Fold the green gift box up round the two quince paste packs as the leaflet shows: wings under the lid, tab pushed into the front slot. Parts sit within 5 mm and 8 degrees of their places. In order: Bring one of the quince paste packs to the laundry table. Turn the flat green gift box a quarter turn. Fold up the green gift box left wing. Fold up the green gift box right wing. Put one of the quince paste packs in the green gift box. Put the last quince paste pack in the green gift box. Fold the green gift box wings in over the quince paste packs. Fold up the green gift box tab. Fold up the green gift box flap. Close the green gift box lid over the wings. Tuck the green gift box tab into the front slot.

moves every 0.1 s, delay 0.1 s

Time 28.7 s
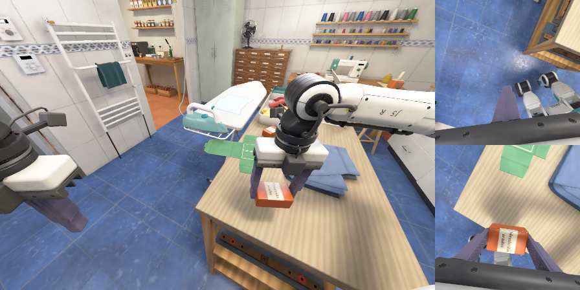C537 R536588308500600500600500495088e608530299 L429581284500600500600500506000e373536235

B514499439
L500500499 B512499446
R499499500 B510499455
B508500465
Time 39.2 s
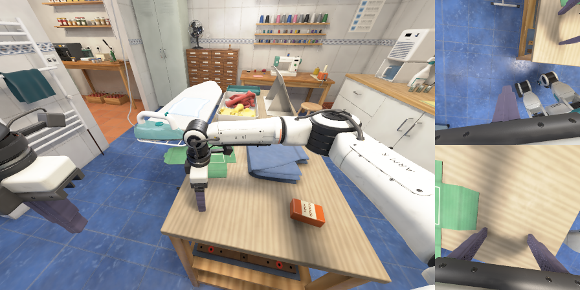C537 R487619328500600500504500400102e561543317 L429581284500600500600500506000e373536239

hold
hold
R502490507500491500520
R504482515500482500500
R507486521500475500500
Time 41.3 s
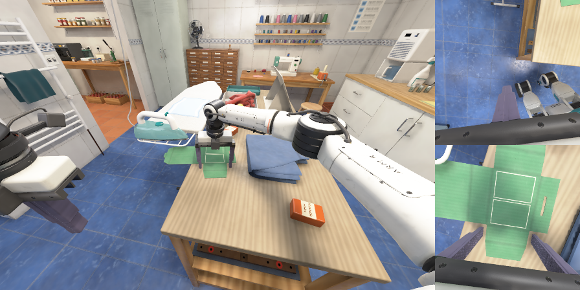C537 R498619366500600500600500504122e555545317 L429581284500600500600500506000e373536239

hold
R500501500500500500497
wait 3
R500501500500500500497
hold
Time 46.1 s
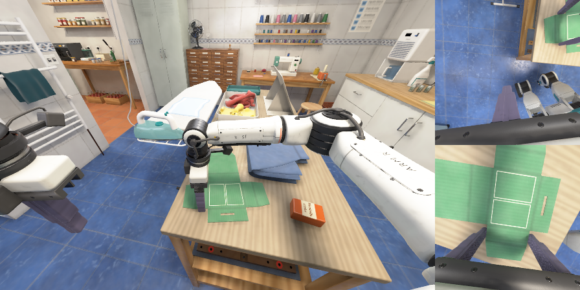C537 R487619328499600500505500400106e561543317 L429581284500600500600500506000e373536239

hold
hold
R500500500500500501510
hold
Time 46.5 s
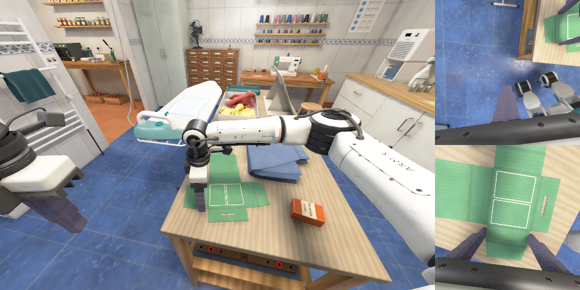C537 R487619328500600500504500400106e560543317 L429581284500600500600500506000e373536239

hold
hold
R500498500500499500500
R502487501501494501500
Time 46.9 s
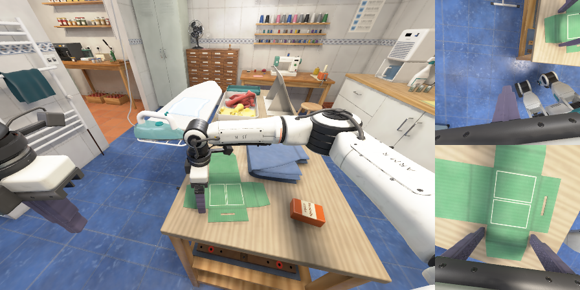C537 R487619328499600500504500400116e561543317 L429581284500600500600500506000e373536239

R505477502503488502500 L502502502
R511482502505479504500 L513510514e506495513
R515492502505472506500 L523520527e514496527
R517496503505469506500 L528523533e519503534
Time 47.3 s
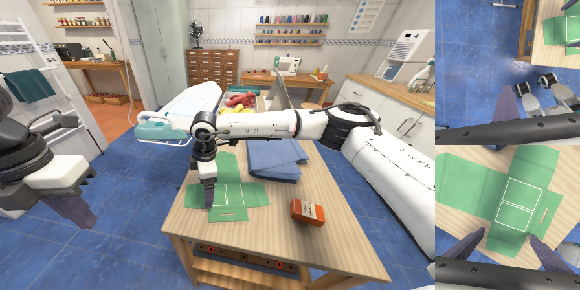C537 R490612329494600505529506404116e567540317 L433584288500600500600500506000e375535242

R517496502506469506500 L529524533e522506534
R517496500506469506500 L528524532501501500500
R517496500505469506500 L528524533
R517496501505469506500 L529524534
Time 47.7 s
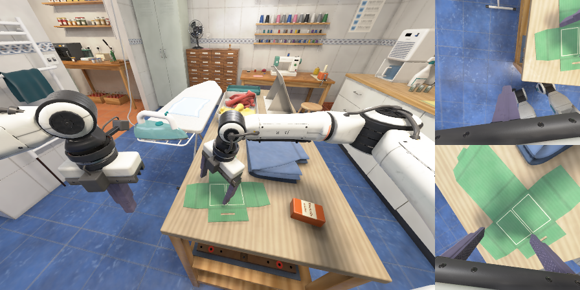C537 R498610330481598508568519429116e583540314 L445594303499600499600501505000e384537257

R517497500506469506500 L529525533
R517496500506469506500 L529524533501501499500
R517496500506469506500e527499485 L528524533
R517496499505469505500e525500485 L528524534
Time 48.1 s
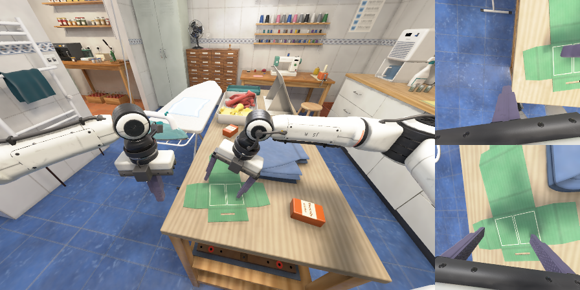C537 R505608330469595505590531471116e597542307 L457605317500600499600500504000e397542270

R516496499505471505500 L527522531
R510498499503483503500 L517514519
R503499500501494501500
hold
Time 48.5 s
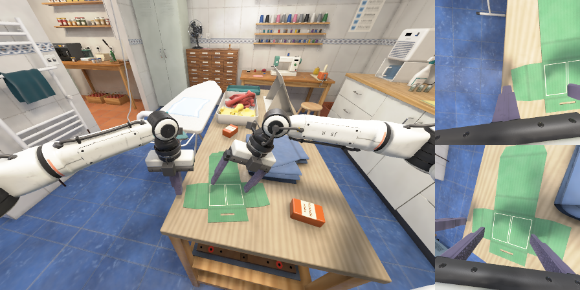C537 R511607330462592499592538504116e605543302 L466613327500600499600500504000e410546277

hold
R501504500500501500460 L500501501
R500507500500501500460 L500503501
R500508500500500499460 L500504500
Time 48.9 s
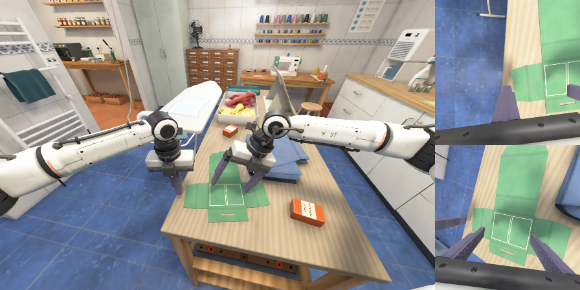C537 R511608330462592499592538504116e606544302 L466613328500600500600500504000e410546277

R500508500 L500503500
R500508500500500500460 L500503500
R500507500500500500460 L500504500
R500507500500501500460 L500504500
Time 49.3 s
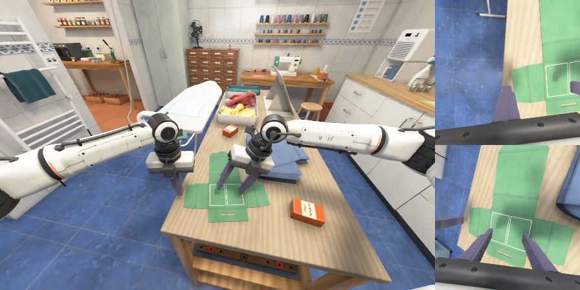C537 R511612330463593499593537504076e605545302 L466615328500600500600500504000e410547277

R500508499500501500460 L500503500
R500508499500500500460 L500503500
R500508500500500500460 L500504500
R500511501500500500463 L501508500
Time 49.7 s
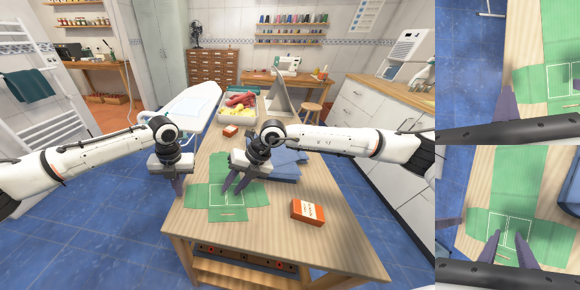C537 R511615329463593499593537503036e605546302 L466616328500600500600500504000e411548277

R500514500 L502511500500501501500
R500512500 L501508500
L500504501500500501500
hold
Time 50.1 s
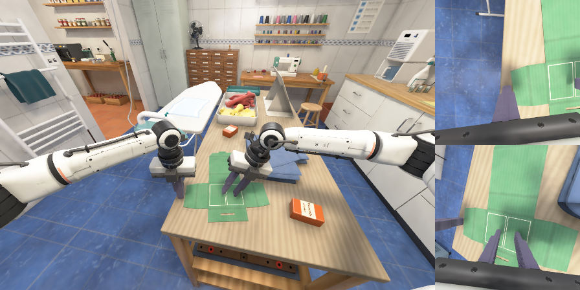C537 R511617330463593499593537503035e605547303 L467620328499600500600501503000e412550278

hold
hold
hold
hold
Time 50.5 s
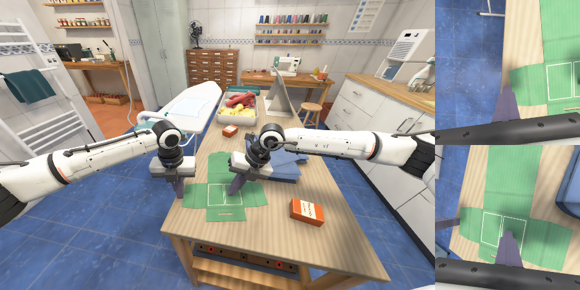C537 R512618330464593499593536503000e605548303 L466619328498600500600502504000e411549278

hold
R497506499 L502501502
R498506500 L503500503
L503499503
L504496502
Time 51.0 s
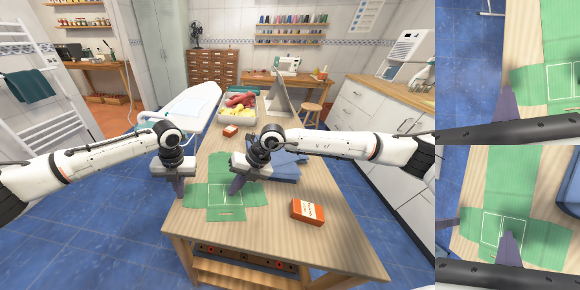C537 R512618330463593499593537503000e606548302 L466619328498600500600502504000e412549278

L504493501501500497500
L505491501501501494500
L507490501500501489500
L509490501500500485500
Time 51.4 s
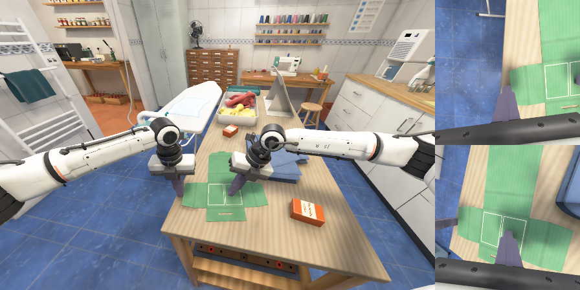C537 R512618330463593499593537503000e606548302 L467617328501600500600499503000e411549277

L512491501501500482500e481506489
L516494501501500481500
L516500501501500482500
L515506501500500483500
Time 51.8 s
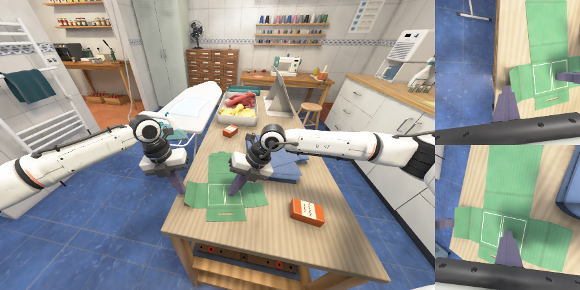C537 R512619330463593499593537503000e606548302 L471613329528596501596472503000e401554272

L511508501500500488500
L508507501501500493500
L507498501
L508488501500500499500
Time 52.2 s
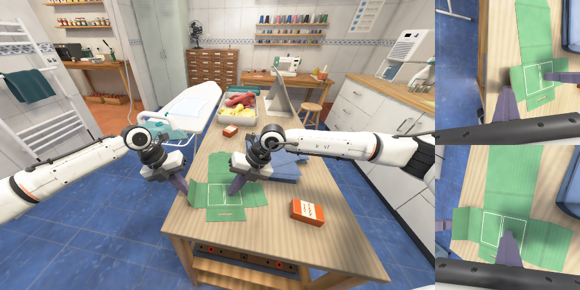C537 R512619330463593499593537503000e606548302 L475616329542591502591458503000e400558269

L513482501
L518483501
L523486501
L526490501
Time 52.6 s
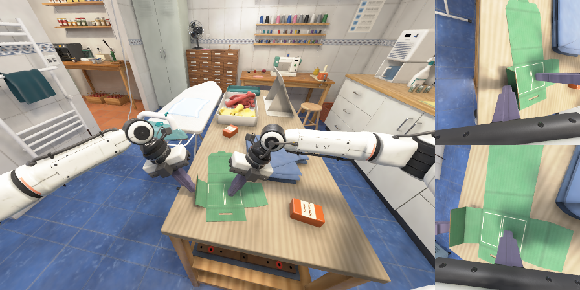C537 R512619330463593499593537503000e606548302 L480609329542591502591458503000e402556272

L525496501
L524501501e515496509
L521503501
L518503501
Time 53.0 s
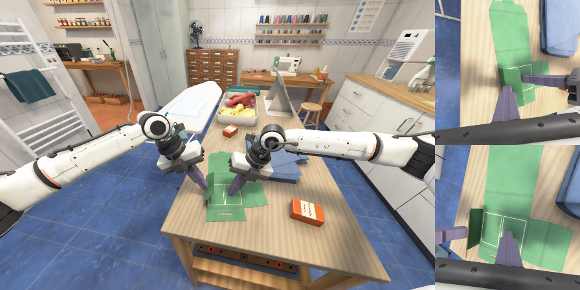C537 R512618330463593499593537503000e606548302 L491607329542591502591458503000e409554276

L514504501
L511505501
L506504501
L499501501
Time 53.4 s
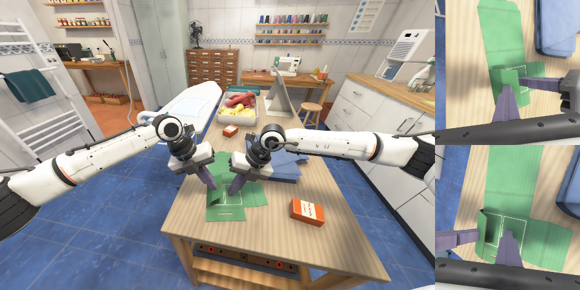C537 R512618330463593499593537503000e606548302 L498608329542591502591458503000e414554278

L486497501
L472494501
R495502499 L461494500500500504500
R494498499 L458493499499500508500
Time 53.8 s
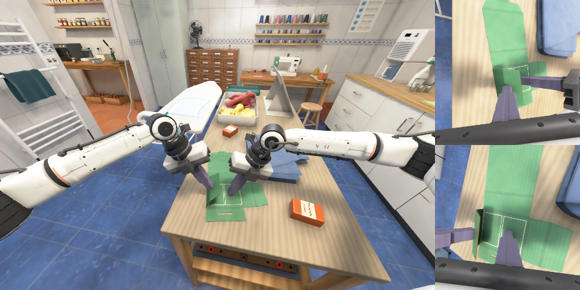C537 R512618330463593499593537503000e606548302 L492607329542591502591458503000e410554276

R504493500500500498500 L471477499499500510500
R520488501500500496500 L491461500499500510500e509468508
R539489501500500491500 L520471500500500507500e525474515
R553495501500500486500 L541495501500500502500e533492516
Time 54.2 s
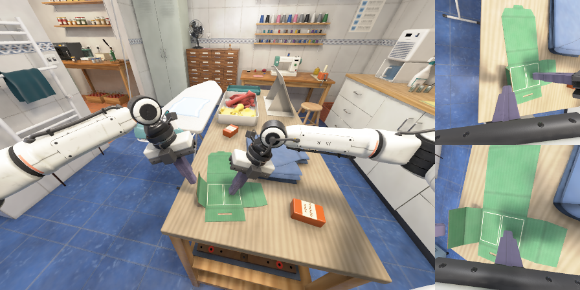C537 R515615330466594499594534503000e607546301 L481597329530595501595470503000e407545276

R558500502500500484500 L546519501500500496500e527511511
R557501502501500484500 L541533502500500491500e516525504
R547505501501500485500 L531542501500500492500e510529500
R535509501500500486500 L521544500501500495500
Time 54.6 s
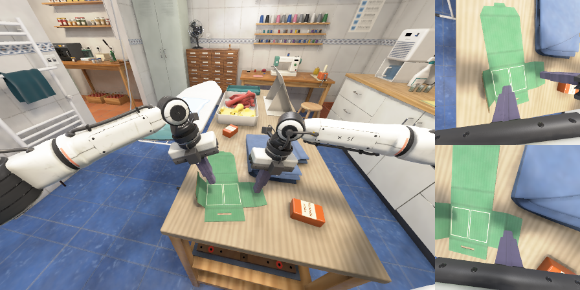C537 R538614330487599500599513503000e613542296 L498602329534594501594466503000e418548280

R520513501500500490500 L511537501
R507514500500500495500 L503527501
R501509499 L501514500
R500503500 L500505500
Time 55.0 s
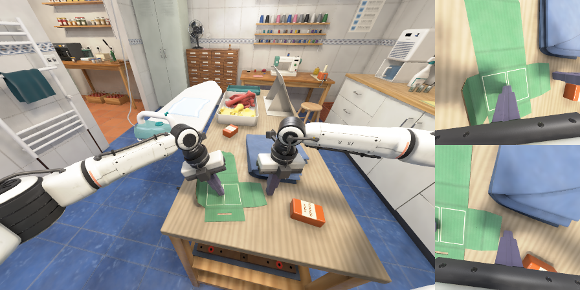C537 R548619331501600500600499503000e614543296 L504618329538593502593462503000e421557280

hold
hold
R494502500 L500505500
R488501499500501500500
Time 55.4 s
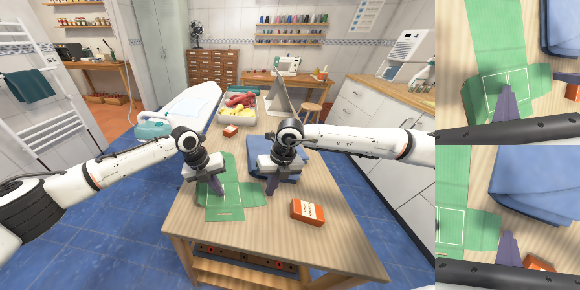C537 R548619331502600500600498503000e613543296 L504618330538592502592462503000e421558280

R489499499500501500500
R495497500
R496494501500500503500
R495491501500500506500
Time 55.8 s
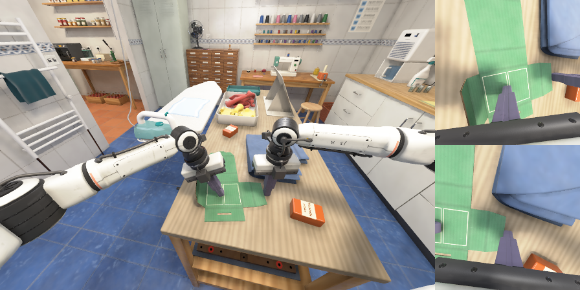C537 R546619331503600500600497502000e611543298 L504618330538593502592462503000e421558280

R493489500500500511500
R491489500499500515500
R488492500499499518500
R485495500500499519500
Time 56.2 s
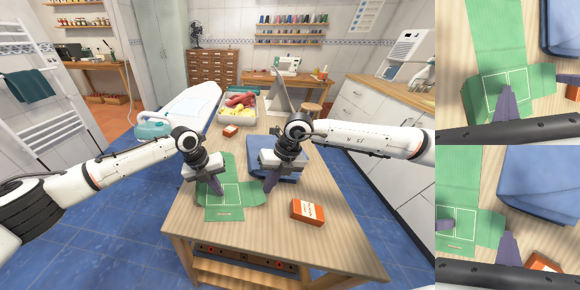C537 R543614331483599499598517502000e618543291 L504618330538593502593462503000e421558280

R485499500500500519500
R485505500500500517500
R489508501500500512500
R492507501500500507500
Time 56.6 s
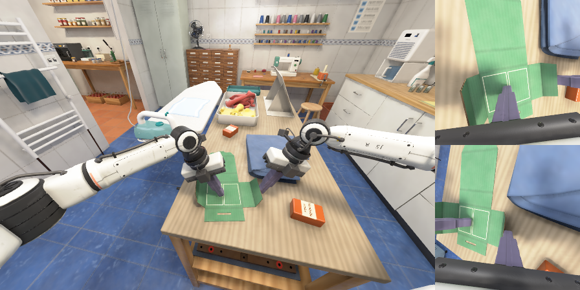C537 R538615330462592499592538502000e623544286 L504618330538593502592462503000e421558280

R494498501
R493488501
R488483501e496492507
R483483500
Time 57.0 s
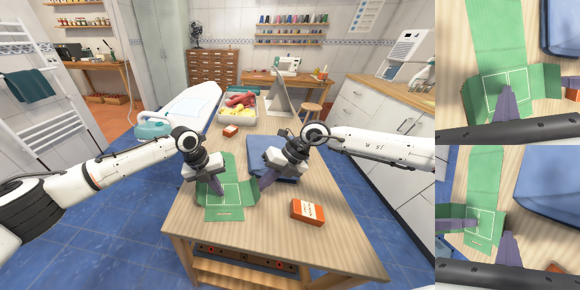C537 R535612330458591499591542502000e623545285 L504618330538593502593462503000e421558280

R477486500
R474490500
R474496500
R475501500
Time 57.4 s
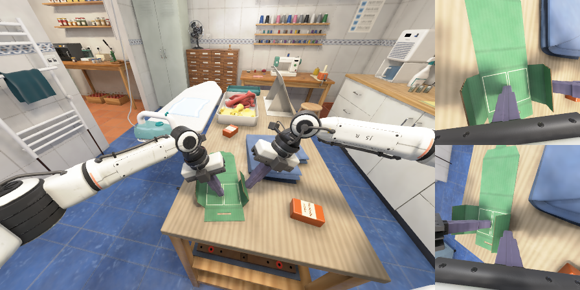C537 R525607330458591499591542502000e618542291 L504618330538593502593462503000e421558280

R479504501
R482504501
R486504500
R489505500500500501500
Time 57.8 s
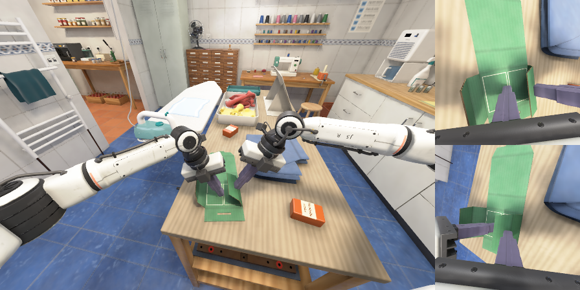C537 R516608330459591499591541502000e611543298 L504618330538593502592462503000e421558280

R494504500
R500501501
R513496501
R528493501500500499500
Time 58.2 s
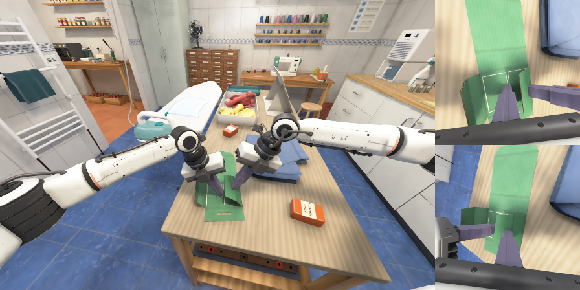C537 R516608330458591499591542502000e612544297 L504618330538592502592462503000e421558280

R539494501500500496500 L499501500
R542494501500500492500 L496494500499501501500
R533487501500500488500 L494475500499501502500
R520478500500500485500 L492456500500500504500
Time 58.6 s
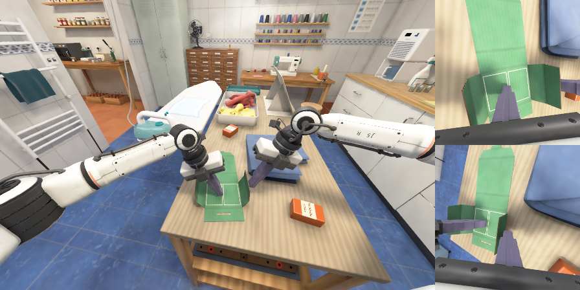C537 R531605330465594499594535502000e618542291 L503616329537593501593463502000e421557280

R511475500500500485500e485483516 L487449499500500508500e502462506
R506477500500500486500 L480451499500500512500
R504482500500500488500 L467464499499500515500
R503486501500500490500 L459479498499500515500
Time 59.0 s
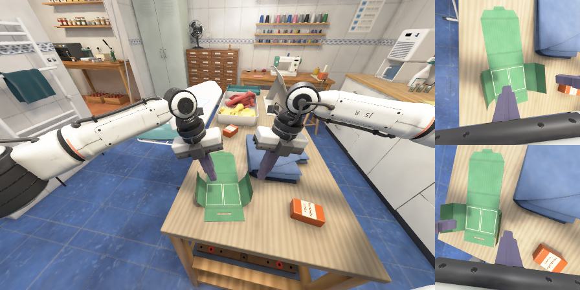C537 R536595330486599500599514502000e613536296 L495594329524597502597476502000e421542282

R501493501500500494500 L471491500500500509500
L490497500
hold
R500500500
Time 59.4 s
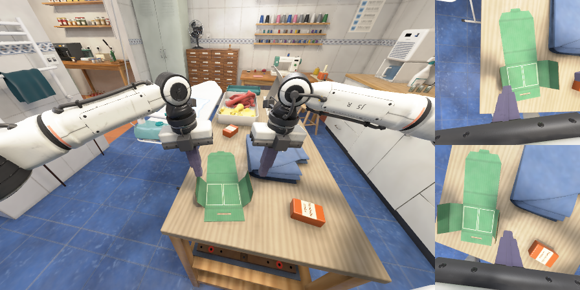C537 R537592330493600500600507502000e609533299 L485591329513599501599487502000e420536281

R503501497500501500540 L500501500
R522507487500507499540
R543513476500513498540
R552515470499516497540
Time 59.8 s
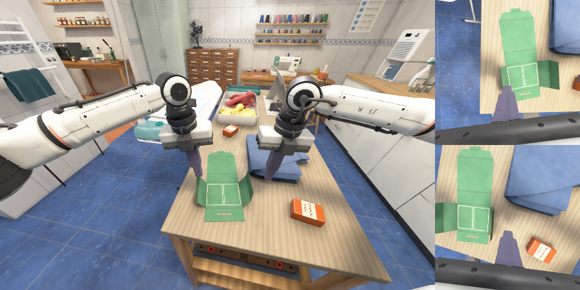C537 R544594326494600500600506495008e613534296 L486591329513599501599487502000e420536281

R552515469499516497540
R552515469499516497540
R549514471499515496540
R530508482499509497538
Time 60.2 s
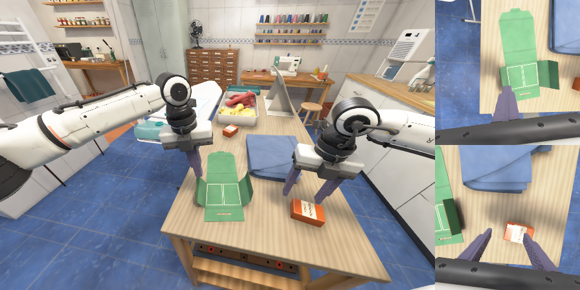C537 R566601313498600501595502470090e629539275 L485591329513599501599487502000e420536281

hold
R500500500
hold
R500502500
